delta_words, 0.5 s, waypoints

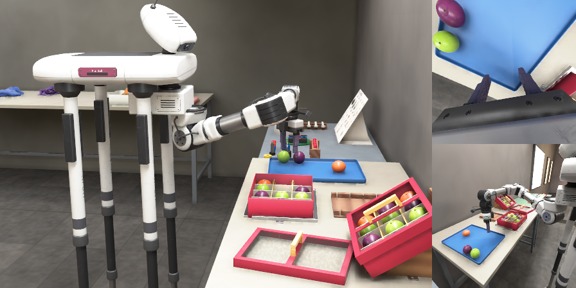R 291 519 2045, 0 100 0, 58 0 -82, 60. Base. Camera 1481, 0 24 97, 100 1 0

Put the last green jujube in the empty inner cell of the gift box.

R left 1 down 14 away 150 tipaway 0 B500500500
